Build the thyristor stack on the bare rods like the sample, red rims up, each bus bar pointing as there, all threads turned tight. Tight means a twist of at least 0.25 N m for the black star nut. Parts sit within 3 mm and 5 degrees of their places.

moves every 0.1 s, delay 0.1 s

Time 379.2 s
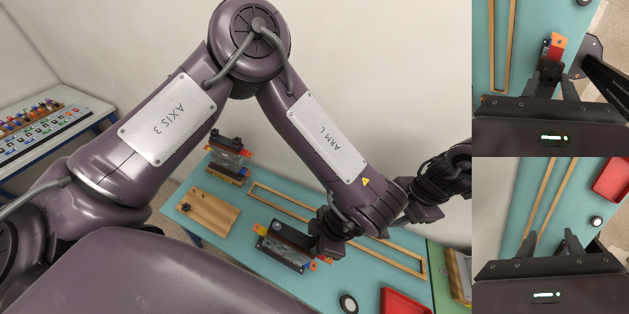C550 R611633300500600500502500400052e617534231 L555639282500600500462500408039e500524308

L498500499500554500500e501504501
L498500499500554500500e501502500
L498500499500554500500e501501499
L498500499500554500500e502499497
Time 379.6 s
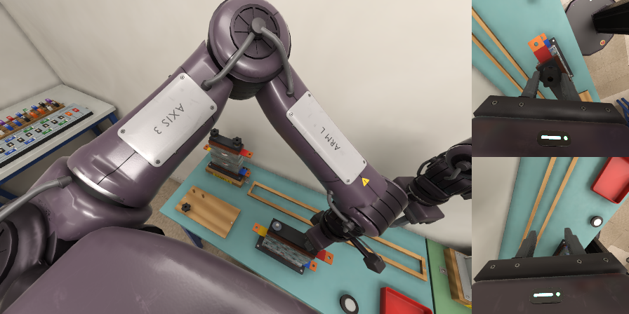C550 R611633300500600500502500400052e617534231 L555639282500600500406500466039e500524308

L498500499500551500513
L498500499500532500500
L498500499500512500500
hold
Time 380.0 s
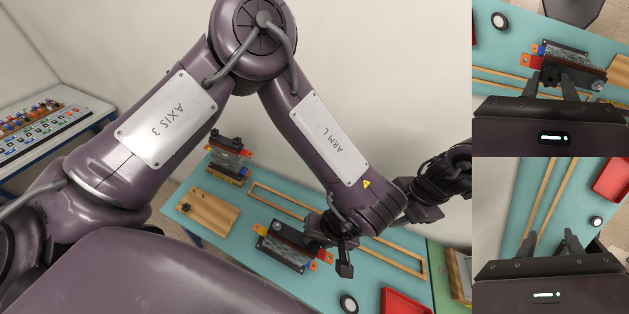C550 R611633300500600500502500400052e617534231 L555639282500600500406500533039e501521306

hold
hold
hold
hold
L499499500500478500500
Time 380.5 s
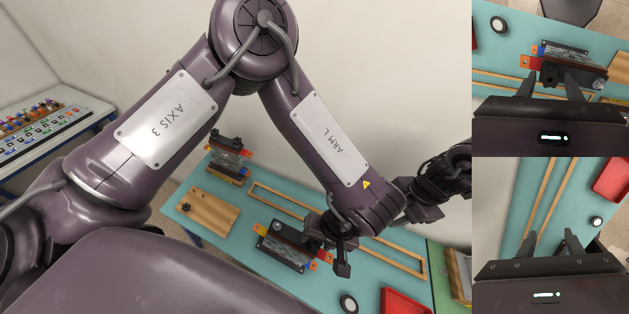C550 R611633300500600500502500400052e617534231 L555639282500600500407500536052e501521306

L499499500500457500500
L498499500500451500500
L498499500500450500500
L499499500501450500500
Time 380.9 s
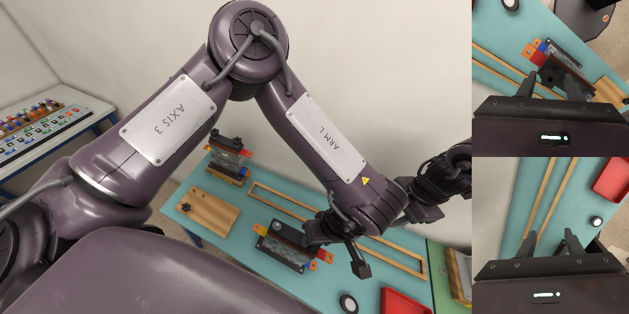C550 R611633300500600500502500400052e617534231 L555639282500600500401500485052e500526310

L499500499501450500500
L499500499500450500500
L498499499500450499500
L498499500500450499500
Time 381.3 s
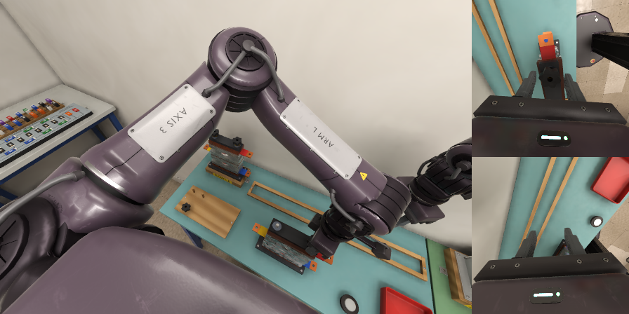C550 R611633300500600500502500400052e617534231 L555639282499600500440500420052e498533315

L498500500500450500500
L499500499500450500500
L499499499500450500500e500510502
L499499499500450500500e501500499
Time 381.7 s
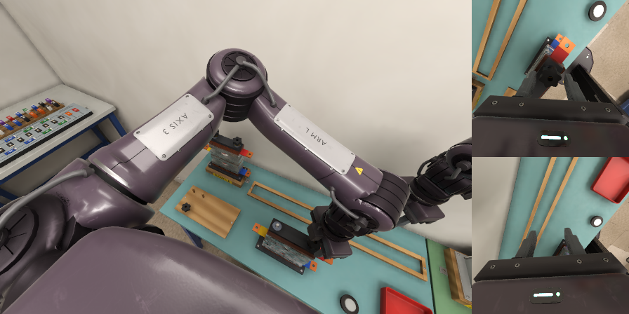C550 R611633300500600500502500400052e617534231 L555639282500600500513500401052e497541318

L498499500500451500500e501500499
L498499500500451500500e501500499
L498500500500450500500e501503500
L498500499500450500500e502502499
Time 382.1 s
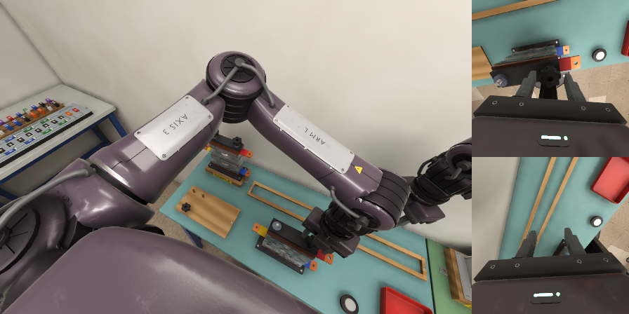C550 R611633300500600500502500400052e617534231 L555639282500600500578500437052e497541318

L498499499500449500500
L498499499500450500500e501500499
L499500500500450500500e501500499
L499499499500450500500e502499498
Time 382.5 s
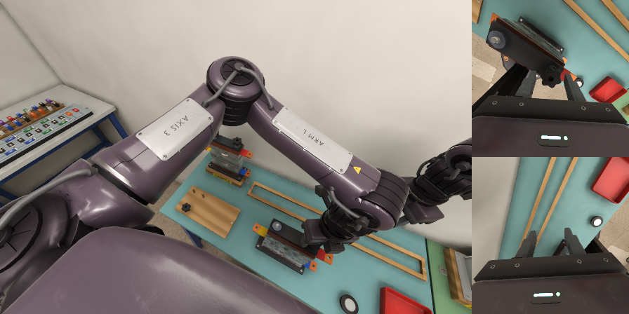C550 R611633300500600500502500400052e617534231 L555640282500600500600500510052e497542318

L498499499500450500500e500500500
L498499499500450500500e501499499
L498500500500450500500e500501500
L499500500500450500500e501499499
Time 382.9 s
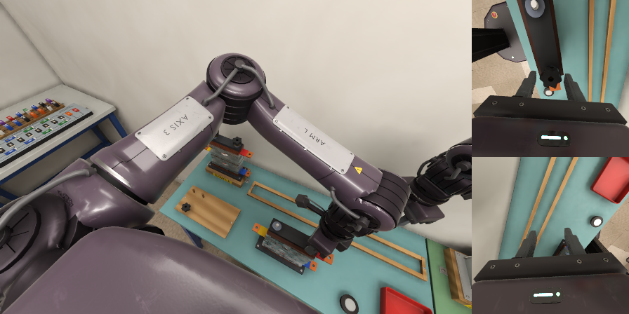C550 R611633300500600500502500400052e617534231 L555639282500600500565500576052e497542318

L499499499500453500460
L499499499500471500460e500503501
L498500500500489500460
L498499500500498500460
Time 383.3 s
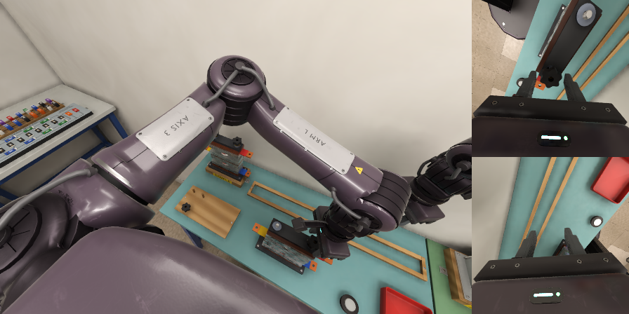C550 R611633300500600500502500400052e617534231 L555639282500600500507500600045e497542318

L498499499500505500490
L498499499500525500490
L498499499500544500490
L498499499500553500500e503485494
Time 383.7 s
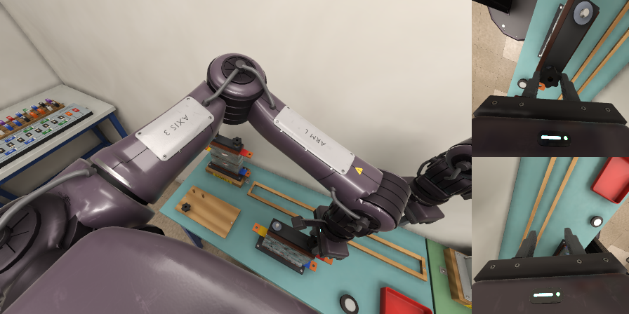C550 R611633300500600500502500400052e617534231 L555639282500600500521500598038e497541318

L498499499500554500500
L498499499500554500500e504482491
L498499499500555500500
L498499499500554500500
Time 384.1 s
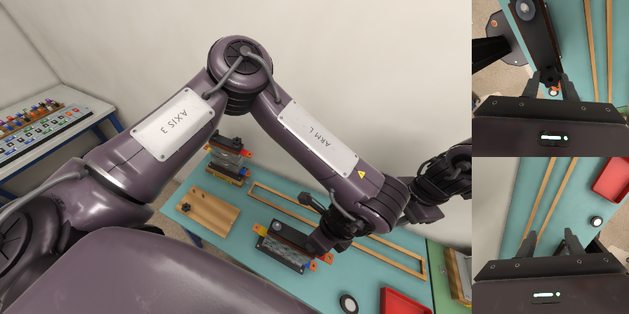C550 R611633300500600500502500400052e617534231 L555639282500600500586500551038e498534315

L498499499500554500500e505484488
L498499499500554500500
L498499499500554500500
L498499499500554500500e503493493
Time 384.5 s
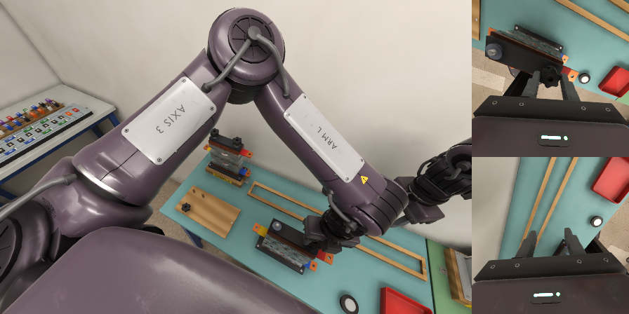C550 R611633300500600500502500400052e617534231 L555639282500600500596500471038e500526310

L498499499500554500500e501500499
L498499499500554500500e500503502
L498499499500554500500e501500499
L498499499500555500500e501500499
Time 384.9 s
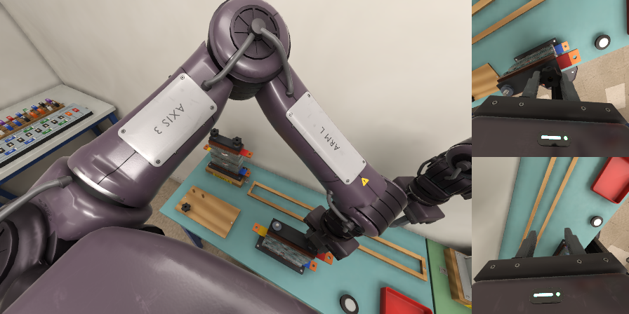C550 R611633300500600500502500400052e617534231 L555639282500600500543500410038e500524309

L498499499500555500500e501503501
L498499499500554500500e501503501
L498499499500554500500e501502500
L498499499500554500500e501502500
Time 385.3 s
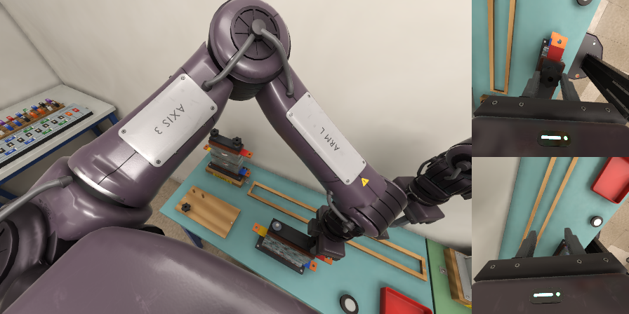C550 R611633300500600500502500400052e617534231 L555640282500600500462500408038e500524309

L498499499500554500500e501501499
L498499499500554500500e501500499
L498499499500554500500e501501500
L498499499500555500500e502498497
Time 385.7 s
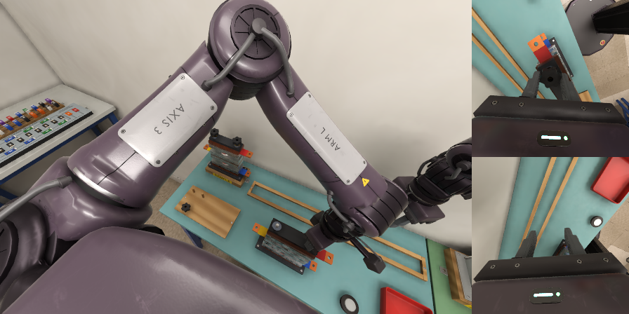C550 R611633300500600500502500400052e617534231 L555639282500600500406500466038e500524308

L498499499500551500514
L498499499500531500500
L498499499500511500500
hold
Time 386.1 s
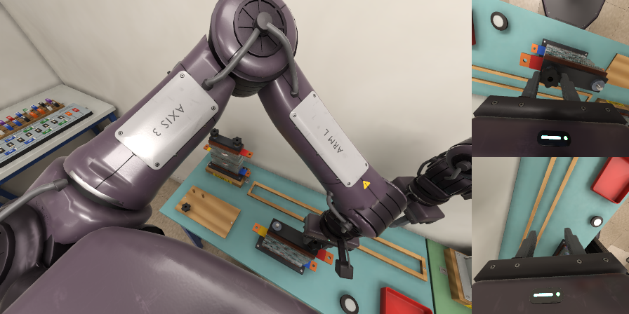C550 R611633300500600500502500400052e617534231 L555640282500600500406500533045e501522306

hold
L499500501500500500500
hold
hold
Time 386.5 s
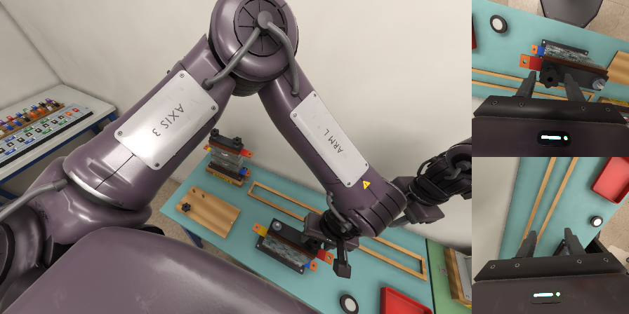C550 R611633300500600500502500400052e617534231 L555640282500600500406500535052e501521306

hold
hold
L498499499500479500500
L498499499500457500500
L499499500500450499500
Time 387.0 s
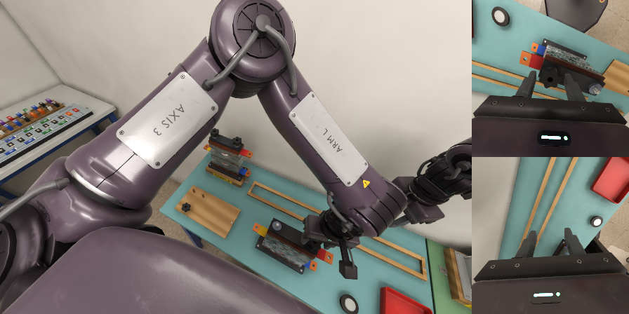C550 R611633300500600500502500400052e617534231 L555640282499600500401499513052e501523307

L499499500500450499500
L499499500500450500500
L498500499500450500500
L498500499500450500500
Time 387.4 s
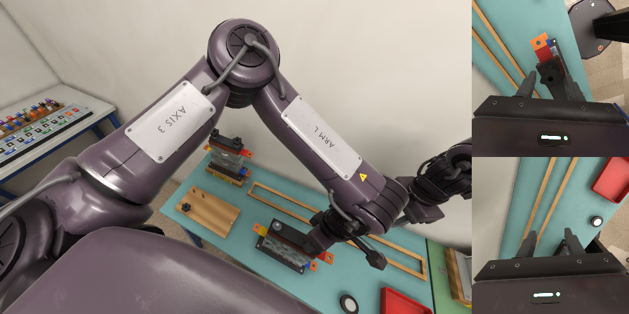C550 R611633300500600500502500400052e617534231 L555639282500600500420500440052e499530313

L498499499500450500500
L499499500500450500500
L499500500500450500500
L498500500500450500500
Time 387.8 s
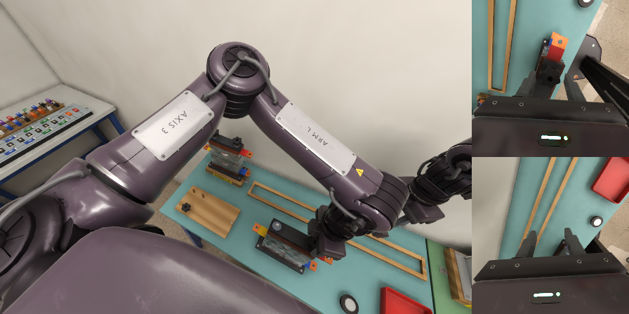C550 R611633300500600500502500400052e617534231 L555640282500600500484500401052e497537317

L498499499500451500500e500510502
L499499499500451500500e501500499
L499500499500450500500e501500499
L498499499500450501500e501499499
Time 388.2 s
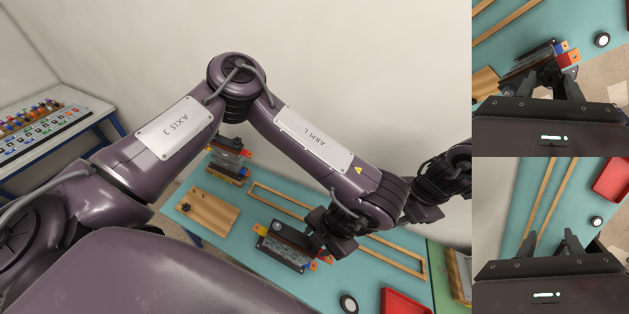C550 R611633300500600500502500400052e617534231 L555639282500600500557499418052e497541318

L498499500500450500500e500500500
L498499500501450500500e502502499
L498499500500450500500e501503500
L499500499500450500500e501499499
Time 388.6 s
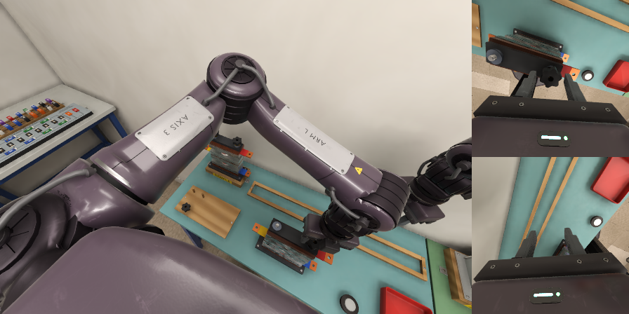C550 R611633300500600500502500400052e617534231 L555640282500600500598500481052e497542318

L499500499500450500500
L498499499500450500500e500500500
L498499500500450500500
L499499499500450500500e501498499
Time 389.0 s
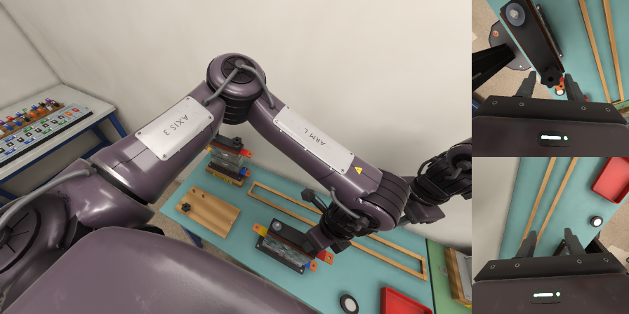C550 R611633300500600500502500400052e617534231 L555639282500600500584500555052e497542318

L499500499500450500500
L498499500500450500500e501499499
L498500500500453500460
L499499499500471500460e500503501
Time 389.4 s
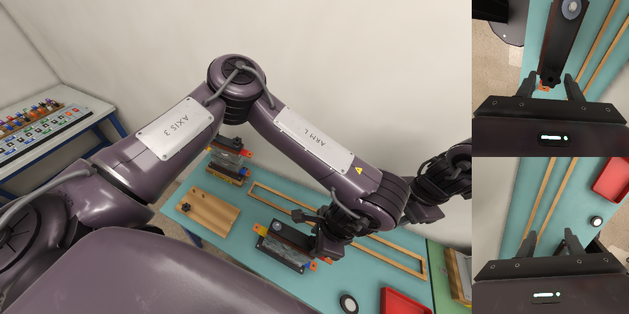C550 R611633300500600500502500400052e617534231 L555639282500600500522500598052e497542318

L498500499500490500460
hold
L498499500500505500500
L499499500500524500500
